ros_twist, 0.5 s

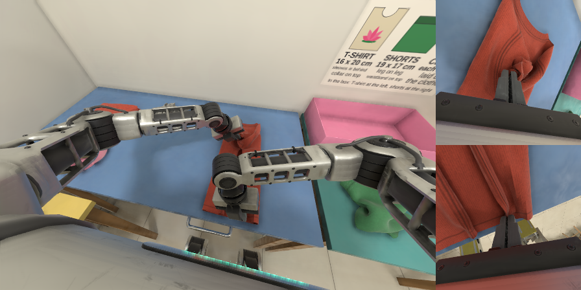R 226 -35 803, -17 -30 -94, 0 -95 31, 2. L 526 21 815, 40 -40 -83, 18 -85 50, 3. Base. Head 12 52. Camera 113 16 1277, 60 13 -79, 21 -98 0

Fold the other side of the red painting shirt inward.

right_twist: {linear: {x: 0.000, y: 0.000, z: 0.000}, angular: {x: 0.00, y: 0.00, z: 0.00}}
right_gripper: {position: 0.000}
left_twist: {linear: {x: 0.034, y: 0.013, z: 0.001}, angular: {x: -0.01, y: 0.00, z: 0.17}}
left_gripper: {position: 0.000}
cmd_vel: {linear: {x: 0.000, y: 0.000}, angular: {z: 0.000}}
head: {pan: 0.00, tilt: 0.00}
